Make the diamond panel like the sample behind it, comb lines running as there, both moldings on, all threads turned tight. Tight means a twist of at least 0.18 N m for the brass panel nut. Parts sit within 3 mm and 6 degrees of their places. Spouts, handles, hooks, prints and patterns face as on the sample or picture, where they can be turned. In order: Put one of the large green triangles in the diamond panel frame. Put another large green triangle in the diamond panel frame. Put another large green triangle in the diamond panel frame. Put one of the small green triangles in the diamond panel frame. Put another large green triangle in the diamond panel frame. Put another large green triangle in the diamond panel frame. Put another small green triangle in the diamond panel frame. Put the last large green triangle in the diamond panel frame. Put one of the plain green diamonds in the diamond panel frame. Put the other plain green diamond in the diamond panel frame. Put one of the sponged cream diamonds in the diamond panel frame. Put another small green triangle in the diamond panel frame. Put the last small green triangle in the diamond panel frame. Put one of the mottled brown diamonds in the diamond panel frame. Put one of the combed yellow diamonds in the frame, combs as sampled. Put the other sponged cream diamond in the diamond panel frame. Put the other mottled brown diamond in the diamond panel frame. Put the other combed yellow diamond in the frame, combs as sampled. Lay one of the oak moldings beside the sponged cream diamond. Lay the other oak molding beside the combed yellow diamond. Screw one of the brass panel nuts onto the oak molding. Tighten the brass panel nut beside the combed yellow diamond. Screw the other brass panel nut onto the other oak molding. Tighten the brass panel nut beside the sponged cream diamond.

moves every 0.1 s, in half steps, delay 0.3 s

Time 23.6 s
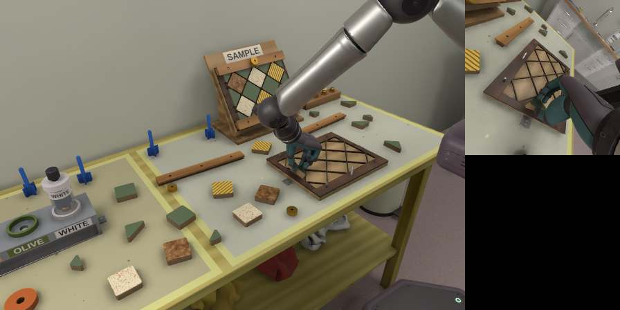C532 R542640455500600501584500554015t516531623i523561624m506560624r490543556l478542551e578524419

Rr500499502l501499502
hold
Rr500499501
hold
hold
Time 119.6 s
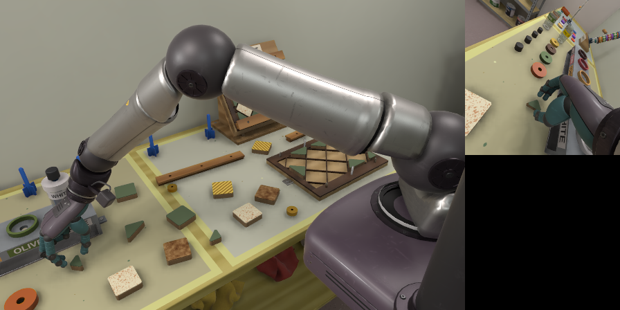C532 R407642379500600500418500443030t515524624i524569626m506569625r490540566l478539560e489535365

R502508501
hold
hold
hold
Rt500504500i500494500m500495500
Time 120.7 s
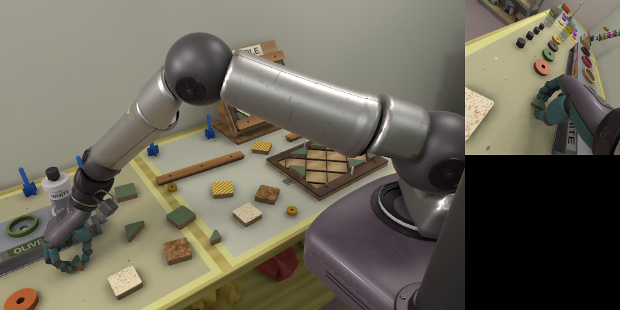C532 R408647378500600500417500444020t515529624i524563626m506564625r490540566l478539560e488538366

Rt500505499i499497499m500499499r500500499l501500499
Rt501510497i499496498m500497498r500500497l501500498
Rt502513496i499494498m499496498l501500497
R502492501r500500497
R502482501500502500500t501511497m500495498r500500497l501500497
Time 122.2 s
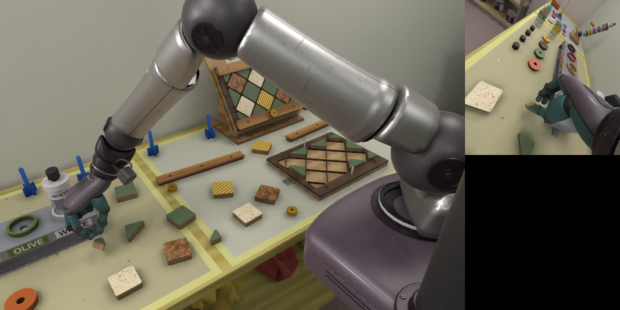C532 R423631390500600500411500455000t516540621i523553624m506556623r490541558l479540552e499517369

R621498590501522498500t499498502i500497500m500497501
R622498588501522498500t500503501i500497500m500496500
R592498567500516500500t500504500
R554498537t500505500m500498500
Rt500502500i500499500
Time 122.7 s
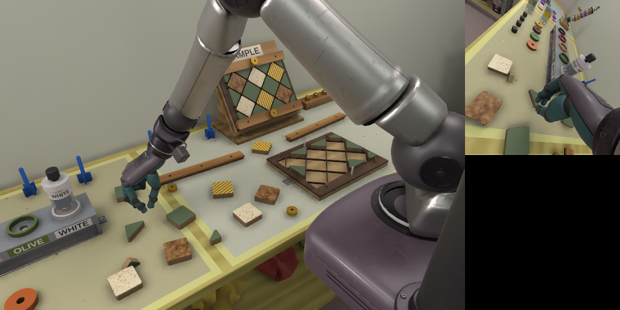C532 R449630409500600501405500469000t515537624i524551625m506553625r490540566l478539560e509509379

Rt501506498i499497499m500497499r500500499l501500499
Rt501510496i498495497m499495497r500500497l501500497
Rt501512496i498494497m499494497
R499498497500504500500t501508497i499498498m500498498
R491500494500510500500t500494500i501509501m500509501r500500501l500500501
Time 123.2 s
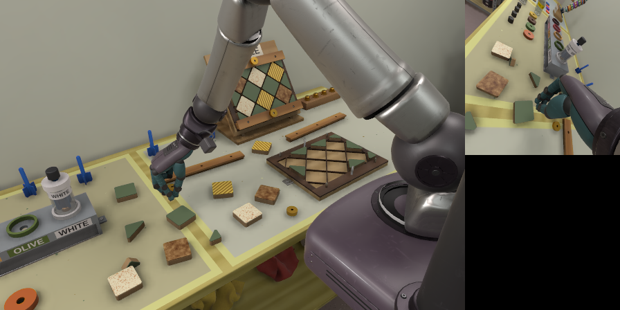C532 R458630415500600500403500475000t515541624i524550626m507550625r490540565l479539559e511508381

R479504487500522500500t500480501i502520501m500520501r500500502l500500502
R462510481499532502500t500475501i500522501m501523501
R445514471500544500500i499517500m500517500r500500502
R428520465500554500500l500500501
R419522461500558500500
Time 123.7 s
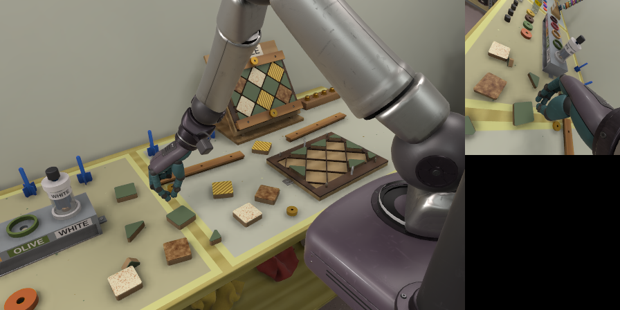C532 R455631414500600500402500482018t515531624i525563626m506564625r490540565l479539559e511508379

R421524462500560500500
R431526464500554500500
R444528469502544501500
R461528478502532501500
R477524488501520503500
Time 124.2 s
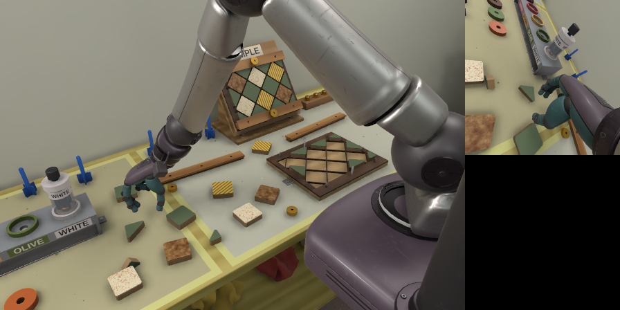C532 R440636407500600500402500521044t515517624i523576626m506576625r490540566l479539560e504512371

R491518496
hold
hold
hold
hold
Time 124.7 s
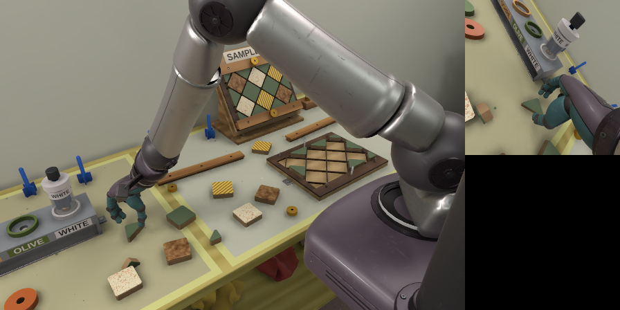C532 R433641404500600500408500539044t515517624i523576626m506576625r490540566l479539560e498517363

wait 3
R503504499
R503510499
R503520499
R503524499500502500500
R503522499
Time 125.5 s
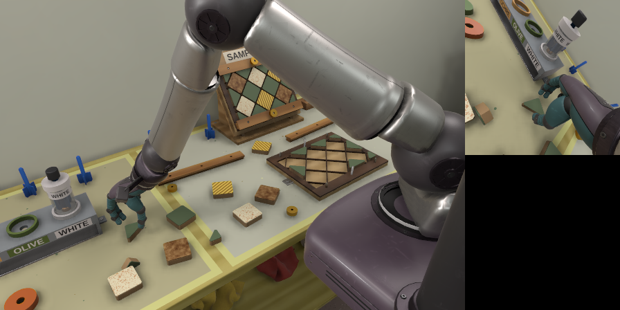C532 R433642404500600500408500539044t515517624i523576626m506576625r490540566l479539560e497518362

R502516501
R503508499500500500500
hold
hold
hold
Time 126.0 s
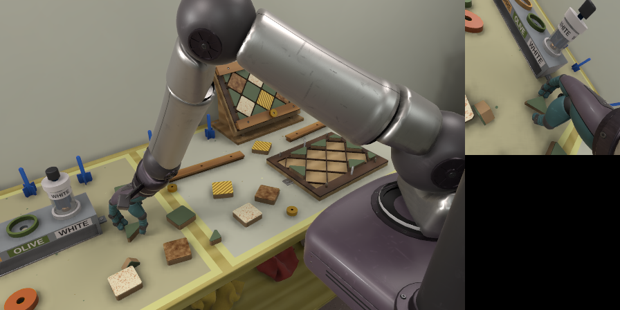C532 R433646404500600500408500540044t515517624i523576626m506576625r490540566l479539560e495522361

R500500500t500506500i500494500m500495500
hold
Rt500505500i500494500m500495500
Rt500504500i500494500m500495500
Rt500504500i500494500m500495500
Rt500504500i500494500m500495500
Rt500499500i500499499m500495500
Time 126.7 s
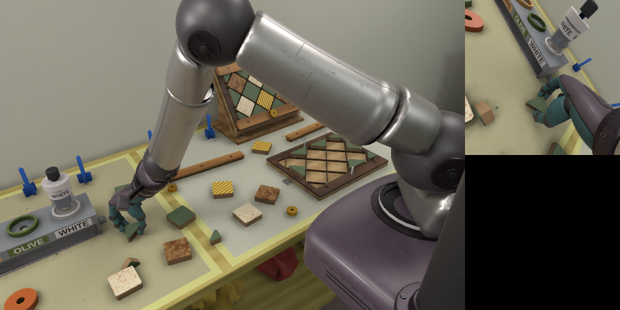C532 R432647404500600500408500539032t515523624i523569626m506570625r490540566l479539560e495522361

Rt500504499i500497499m500499499r500500499
Rt501510498i500495499m500498499r500500498l500500498
Rt501511498r500500497l501500497
R503492499i499495499m500497499r500500497
R503482499i499494498m500496498r500500497l501501497
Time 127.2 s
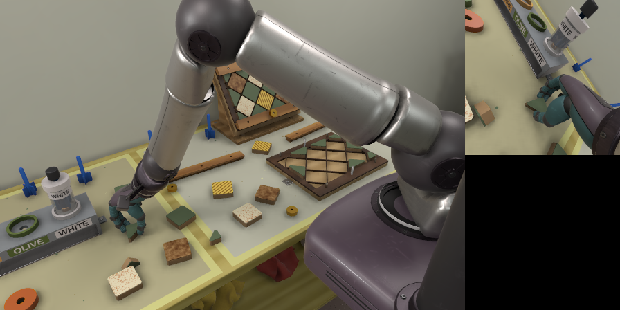C532 R432647404500600500408500539028t515524624i524566626m506567625r490540565l479539559e495522361

R512464503500504500500r500500497
R529446509500506500500m500496499r500500497l500500498
R558438521500510500500t501510498r500500497l500500498
R594442533500512500500l500500498e542442487
R623458543500516500500r499501497l500501498e534454475
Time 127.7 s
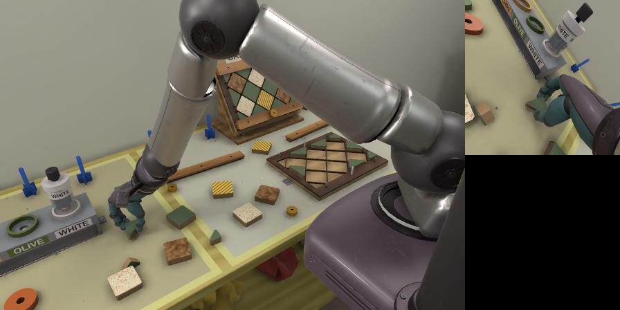C532 R434642404500600500409500541026t515524624i524565625m506566625r491540561l479540555e498518362

R639474547500516500500t501511498l500501498e524468477
R645488552500518500500t501512497m500496498e516480487
R647494552500518500500i499494498m500495498r500501499l500501499e513486501
R649498553500518500500r500502499l500501499e508492512
R649498553500518500500i498493498e507494525
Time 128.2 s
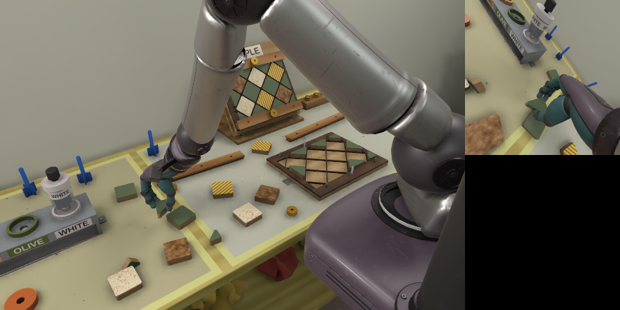C532 R457634412500600500413500550026t515525624i524565625m506566625r490541557l479541552e504509358

R649498553501518498500e506500535
R647498552501518498500e507500546
R647498552500518500500e507504557
R647500552500518500500e509508568
R649500553498518499500e510512577
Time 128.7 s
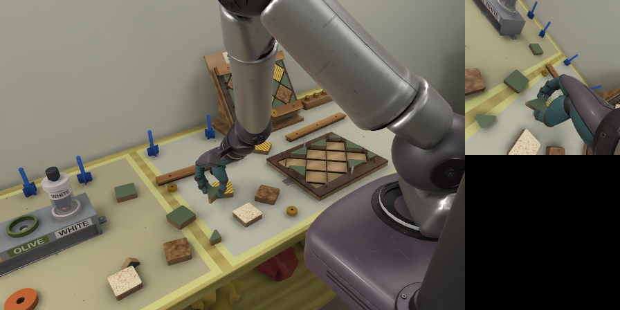C532 R488634423500600500421500561026t515525624i524565625m506566625r490542556l478542551e506507363

R647500552498518499500
R649498553500518500500
R647498552500518500500e525522598
R650500551500518500500e533526601
R648500551500518500500e541528603
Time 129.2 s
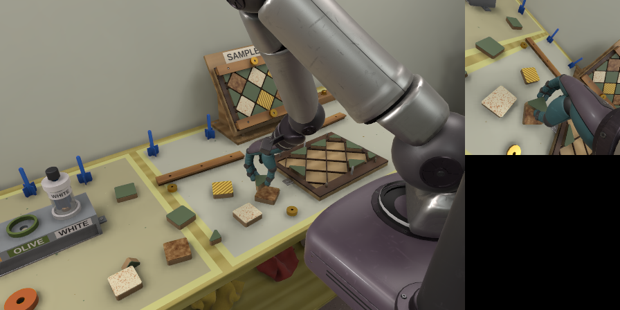C532 R522634436500600500430500572026t515525624i524565625m506566625r490542556l478542551e509510380

R646502550501518498500e549532604
R640504549501516498500e554534601
R627508544500514500500e553538592
R607514539500512500500
R581520528500510500500
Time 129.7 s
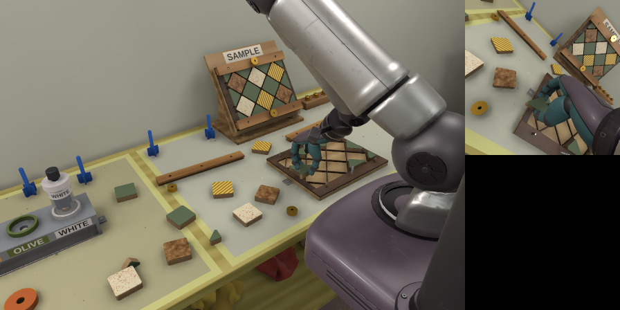C532 R549634445500600500439500580026t515525624i524565625m506566625r490542556l478542551e518516401

R553526517
R529528509500504500500
R512524503
R503518499
R501508498
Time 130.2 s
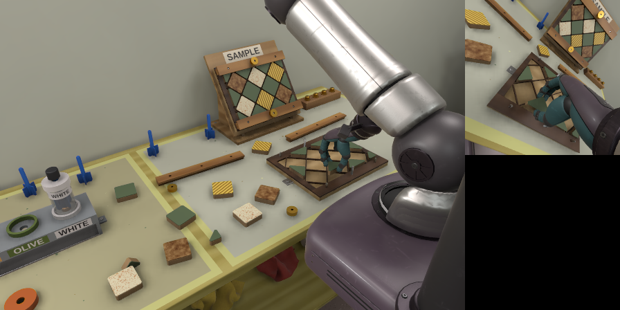C532 R566638451500600500445500583026t515525624i524565625m506566625r490542556l478542551e526523415

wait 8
R501500498
hold
hold
R498502499493500495500
R498502499488500491500
R497504501483500489500
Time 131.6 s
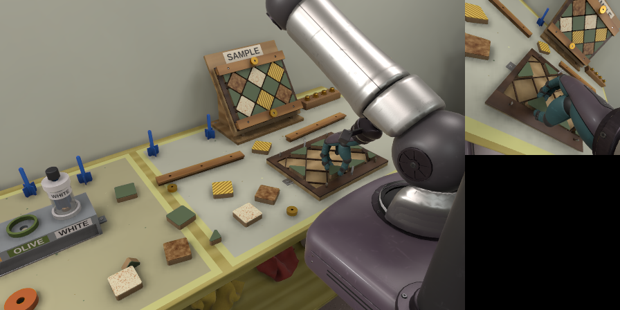C532 R566641451500600500445500583026t515525624i524565625m506566625r490542556l478542551e526525416

R497504501483500489500
R499506504487500490500
R499508502
R499506504
R497504503500500500500
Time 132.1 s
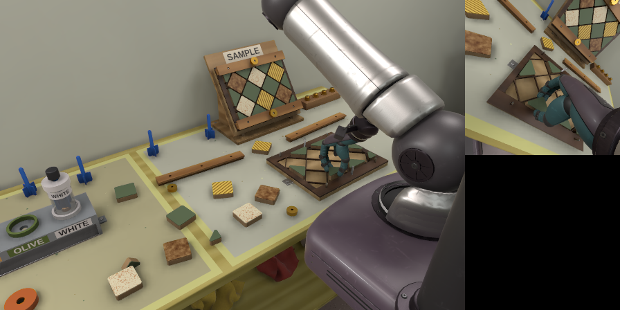C532 R566642451506599491445511583026t515525624i524565625m506566625r490542556l478542551e524524414

R497502503504500501500
R500502500507500505500
R504504495513500510500t502513497i499495499e509514516
R506504491518500514500
R505504493515500510500
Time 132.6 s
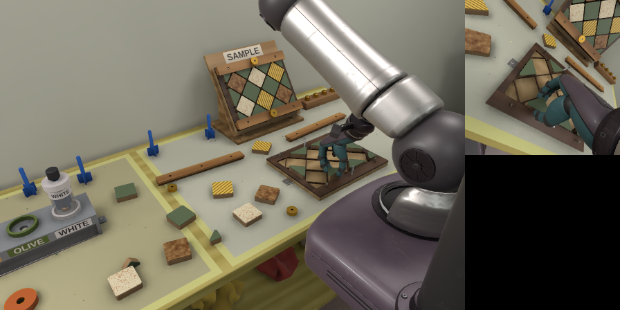C532 R565643452507599490446513583026t515524624i524565625m506566625r490542556l478542551e523525414

R504502495
hold
hold
hold
Rt501506499i500497499m500498499
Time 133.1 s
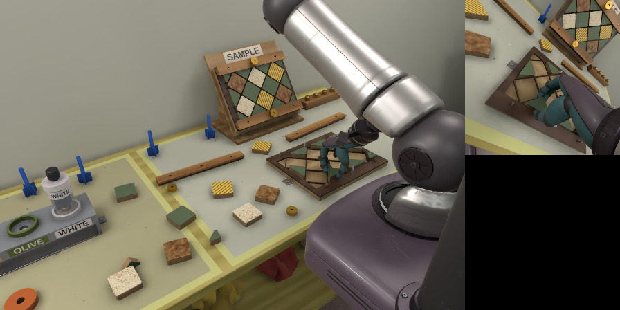C532 R565643451501600499445502584026t515525624i524565625m506566625r490542556l478542551e525527417

R501498498t500499500i500499500m500499500
Rt500498500i500502500m500502500
Rt500496500i500504500m500504500
R503490499t500490500i500513500m500512500r500499502l500499501
R499480497t500482500i499522499m500521500r500497503l500500503
R480464490502498501500t500487500i500517499m500516500r500499506l500499503
R455456482i500508500r500499504l501498505
